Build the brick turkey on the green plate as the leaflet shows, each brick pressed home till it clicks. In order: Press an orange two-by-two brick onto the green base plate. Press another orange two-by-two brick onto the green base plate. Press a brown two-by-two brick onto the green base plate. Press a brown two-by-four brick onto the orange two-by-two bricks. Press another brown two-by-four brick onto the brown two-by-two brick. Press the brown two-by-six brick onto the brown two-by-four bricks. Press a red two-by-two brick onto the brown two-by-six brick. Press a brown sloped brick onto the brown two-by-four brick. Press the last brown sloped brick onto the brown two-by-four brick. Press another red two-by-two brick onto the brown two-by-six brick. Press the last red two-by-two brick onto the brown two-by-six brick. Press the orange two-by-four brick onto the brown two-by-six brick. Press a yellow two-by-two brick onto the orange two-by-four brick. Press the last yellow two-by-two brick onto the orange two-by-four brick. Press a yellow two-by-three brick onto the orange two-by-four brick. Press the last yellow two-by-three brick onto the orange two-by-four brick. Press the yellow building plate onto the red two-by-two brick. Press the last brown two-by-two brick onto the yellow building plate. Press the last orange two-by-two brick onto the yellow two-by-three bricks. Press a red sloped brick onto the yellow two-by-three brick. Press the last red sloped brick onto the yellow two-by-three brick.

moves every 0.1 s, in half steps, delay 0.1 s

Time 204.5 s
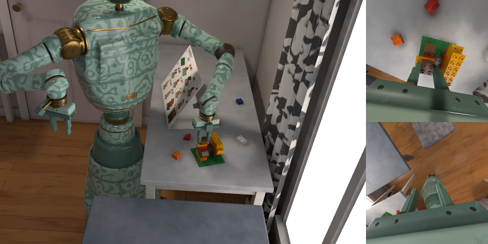C537 R405741547500600500404500528046e339703572 L546790605500600500595500530031e565711670

L500516502
L500522502
hold
L500522502
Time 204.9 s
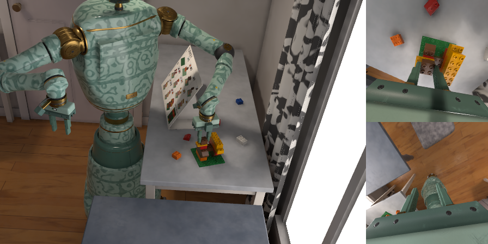C537 R404741547500600500404500528046e339703572 L546790605500600501595500530031e565711670

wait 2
L500512502
L500502502
L500496502
L500490500
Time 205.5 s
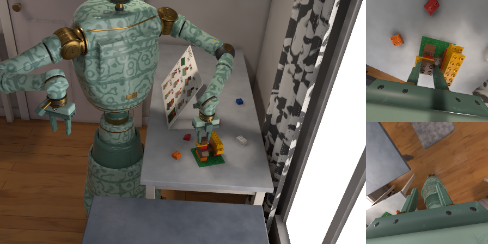C537 R405741547500600500404500528046e339703572 L546790605500600500595500530031e565711670

hold
hold
L500502502
L500504502
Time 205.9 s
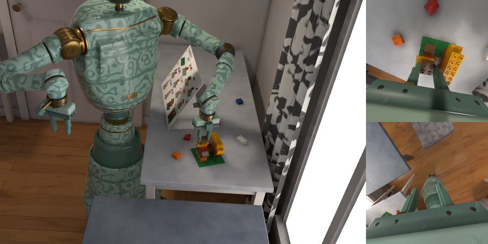C537 R405741547500600500404500528046e339703572 L546789605499600500595500530030e565711670

L500504502
L500504500
L500508500
L500510500
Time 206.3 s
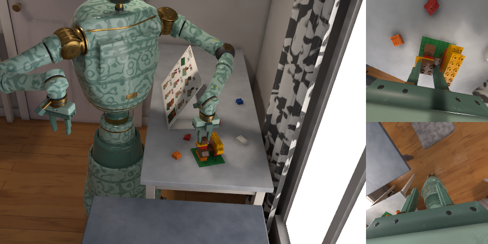C537 R405741547500600500404500528046e339703572 L546790605499600500595500530030e565711670

L500514502
L500520502
hold
hold
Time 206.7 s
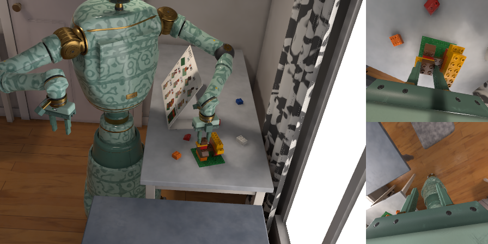C537 R404741547500600500404500528046e339703572 L546791605500600500595500530030e565712670

L500510502
L500506502
L500504502
L500502502500500500514
hold
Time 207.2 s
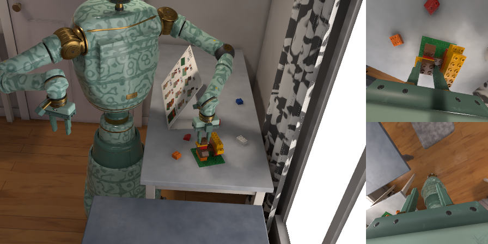C537 R405741547500600500404500528046e339703572 L546791605500600500595500530030e565712670

L500500502
L500496500
L500492500
L498474502500494500500
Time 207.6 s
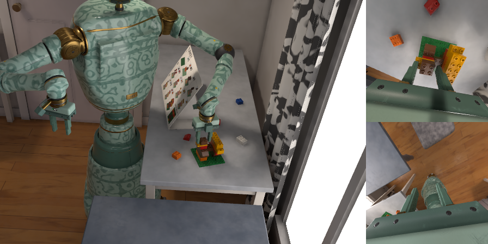C537 R405741547500600500404500528046e339703572 L546791606500600500595500530044e565712671

L493458507500488500500
L467474525500482500500
L438502544500476500513
L422528537500472500500
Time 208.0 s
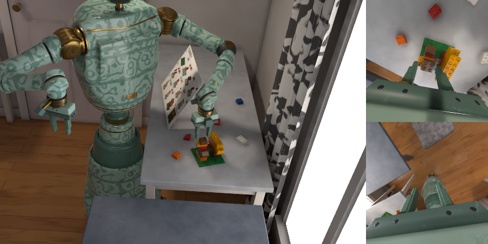C537 R405741547500600500404500528046e339703572 L541785609500600500591500541044e567709673

L418546516502470502500
L422552484502472502500
L430552459500472500500
L444552458500472500500
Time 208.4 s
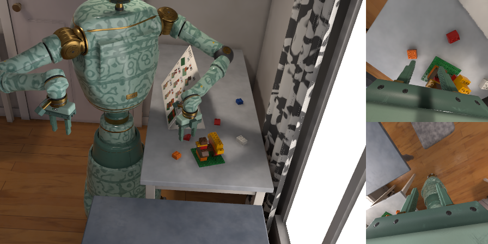C537 R405741547500600500404500528046e339703572 L525794611499600500582500557057e563715667

L463550467498472500500
L481542482498478500500e476522477
L495530495500484500500
L502514498
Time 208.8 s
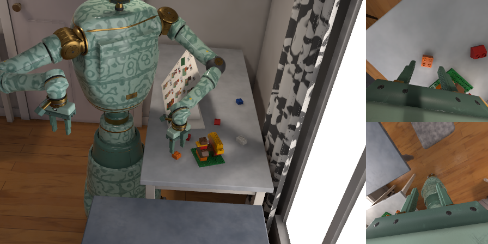C537 R405741547500600500404500528046e339703572 L516805604500600500569500573057e554723658

L500504500498498500500
hold
hold
hold
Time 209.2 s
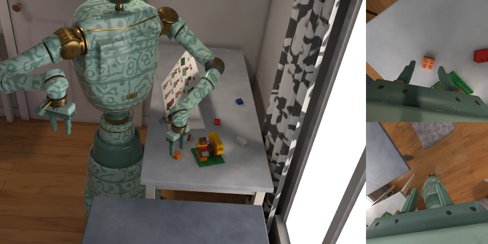C537 R405741547500600500404500528046e339703572 L516807603500600500566500575057e554724658

L502510502
L502520502
L502524500
L500522500
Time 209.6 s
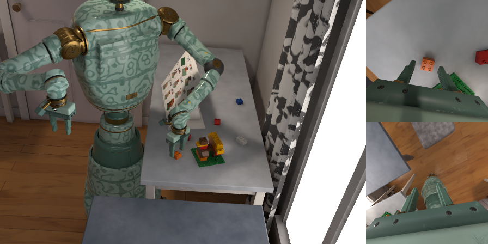C537 R405741547500600500404500528046e339703572 L517810604500600500566500575057e553726658

L500518500
L500512500500502500460
L500506500500502500460
L500502500500500500460
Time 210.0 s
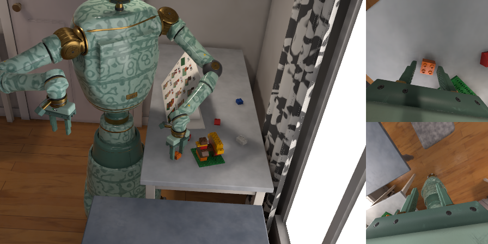C537 R405741547500600500404500528046e339703572 L517813604500600500566500575037e552727658

L500500500500498500490
L500500500500500500490
L500500502500500500490
hold
hold
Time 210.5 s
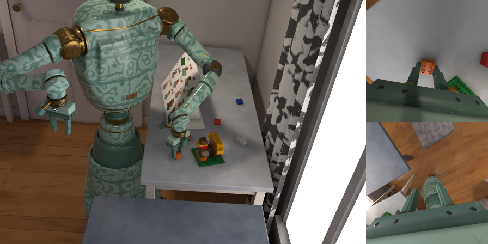C537 R405741547500600500404500528046e339703572 L517813604500600500566500575030e551727658

L500500500
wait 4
L500476500500504500500
L502448500500510500500
L508424501500516500500
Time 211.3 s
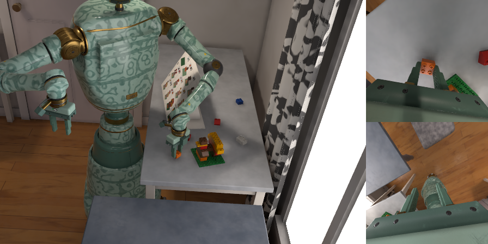C537 R405741547500600500404500528046e339703572 L517810603500600500568500574030e552726658

L514410502500518500500
L526406504502520500500
L540410505502520500500
L559424508502520500500
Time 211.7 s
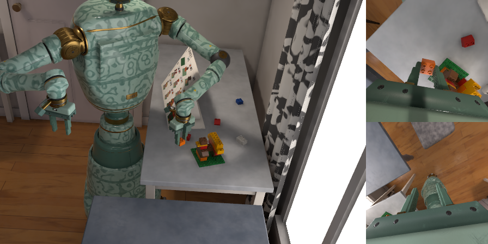C537 R405741547500600500404500528046e339703572 L521790604500600500578500563030e559715660

L577440511502520500500
L589462513502520500500
L597482515500520500500
L599494513500520500500
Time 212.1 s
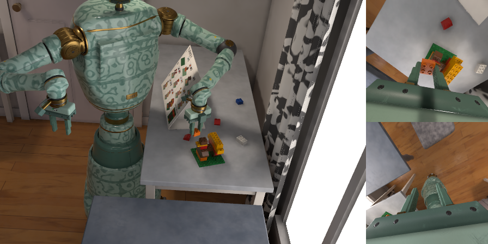C537 R405741547500600500404500528046e339703572 L541779607499600500587501548030e567706672

L597502515500520500500
L583514512500520498500
L563524511500520498500
L535526506500516498500
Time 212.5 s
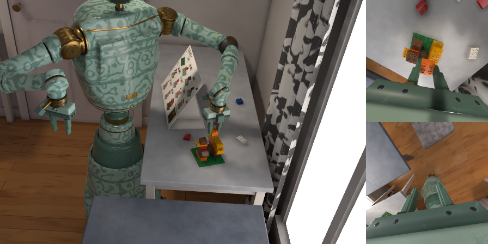C537 R405741547500600500404500528046e339703572 L558781610499600500593501536030e569706677

L512524502500510500500
L502514500
hold
hold
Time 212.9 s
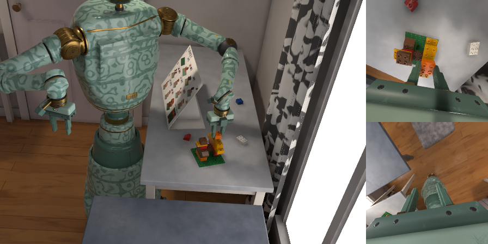C537 R405741547500600500404500528046e339703572 L561785610499600501595501530030e568708678

L498500500
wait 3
L500502500500502498500
L498504500
L498506500
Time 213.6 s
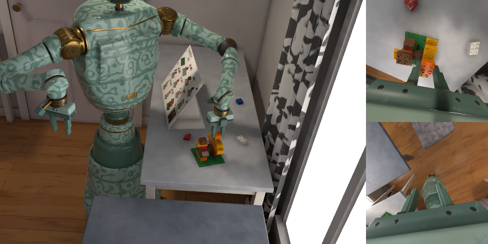C537 R405741547500600500404500528046e339703572 L561786610500600501596500529030e568709677

L498506500
L500504500
L500504500
L500508500
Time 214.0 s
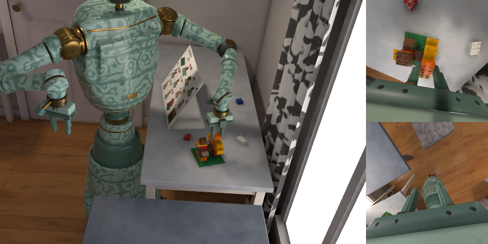C537 R405741547500600500404500528046e339703572 L561787610500600501596500529030e568709677

L500514502
L500520502
L500524502
L500526502
